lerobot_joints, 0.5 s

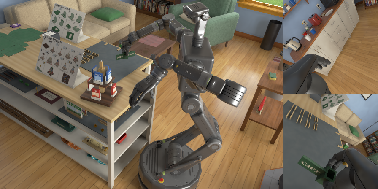R joints 94 71 -111 104 46 -79 99, 455 -482 159, -2 -7 -100, 55 -84 5, 27, tips 15 25 124, 24 67 125, 6 67 126, -10 42 56, -22 41 52. L joints 49 120 -21 133 94 -78 59, 276 428 416, 0 0 -100, -86 -51 0, 96, tips 15 12 123, 21 -106 124, 4 -106 125, -13 -107 122, -28 -104 102. Torso joints 356. Base. Camera 266 1403 1183, 1 -80 -60, -100 -7 7
{"right_j1.pos": 94.4, "right_j2.pos": 71.3, "right_j3.pos": -111.3, "right_j4.pos": 103.6, "right_j5.pos": 46.5, "right_j6.pos": -78.5, "right_j7.pos": 98.8, "right_grip.pos": 28, "right_thumb_x.pos": 14.7, "right_thumb_y.pos": 25.0, "right_thumb_z.pos": 124.2, "right_index_x.pos": 24.0, "right_index_y.pos": 67.3, "right_index_z.pos": 125.5, "right_middle_x.pos": 6.0, "right_middle_y.pos": 67.3, "right_middle_z.pos": 125.6, "right_ring_x.pos": -10.3, "right_ring_y.pos": 41.9, "right_ring_z.pos": 56.2, "right_little_x.pos": -21.7, "right_little_y.pos": 41.1, "right_little_z.pos": 51.6, "left_j1.pos": 48.9, "left_j2.pos": 120.2, "left_j3.pos": -21.3, "left_j4.pos": 132.6, "left_j5.pos": 94.3, "left_j6.pos": -77.6, "left_j7.pos": 58.8, "left_grip.pos": 100, "left_thumb_x.pos": 15.0, "left_thumb_y.pos": 12.0, "left_thumb_z.pos": 123.1, "left_index_x.pos": 21.1, "left_index_y.pos": -105.7, "left_index_z.pos": 124.2, "left_middle_x.pos": 4.0, "left_middle_y.pos": -106.2, "left_middle_z.pos": 125.3, "left_ring_x.pos": -12.5, "left_ring_y.pos": -106.9, "left_ring_z.pos": 121.5, "left_little_x.pos": -28.1, "left_little_y.pos": -104.4, "left_little_z.pos": 102.2, "t1.pos": 355.7, "forward.pos": 0.0, "left.pos": 0.0, "turn_left.pos": 0.0}

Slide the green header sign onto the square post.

{"right_j1.pos": 97.4, "right_j2.pos": 71.0, "right_j3.pos": -110.0, "right_j4.pos": 110.1, "right_j5.pos": 45.4, "right_j6.pos": -72.5, "right_j7.pos": 84.4, "right_grip.pos": 13, "right_thumb_x.pos": 15.3, "right_thumb_y.pos": 39.0, "right_thumb_z.pos": 121.1, "right_index_x.pos": 22.5, "right_index_y.pos": 61.1, "right_index_z.pos": 123.5, "right_middle_x.pos": 5.5, "right_middle_y.pos": 60.0, "right_middle_z.pos": 123.2, "right_ring_x.pos": -10.5, "right_ring_y.pos": 42.1, "right_ring_z.pos": 55.8, "right_little_x.pos": -21.1, "right_little_y.pos": 40.6, "right_little_z.pos": 52.0, "left_j1.pos": 49.1, "left_j2.pos": 120.2, "left_j3.pos": -22.2, "left_j4.pos": 133.0, "left_j5.pos": 93.7, "left_j6.pos": -77.1, "left_j7.pos": 59.1, "left_grip.pos": 100, "left_thumb_x.pos": 15.0, "left_thumb_y.pos": 12.0, "left_thumb_z.pos": 123.1, "left_index_x.pos": 21.1, "left_index_y.pos": -105.7, "left_index_z.pos": 124.2, "left_middle_x.pos": 4.0, "left_middle_y.pos": -106.2, "left_middle_z.pos": 125.3, "left_ring_x.pos": -12.6, "left_ring_y.pos": -106.9, "left_ring_z.pos": 121.5, "left_little_x.pos": -28.2, "left_little_y.pos": -104.4, "left_little_z.pos": 102.2, "t1.pos": 359.4, "forward.pos": -0.1, "left.pos": -0.1, "turn_left.pos": 0.0}
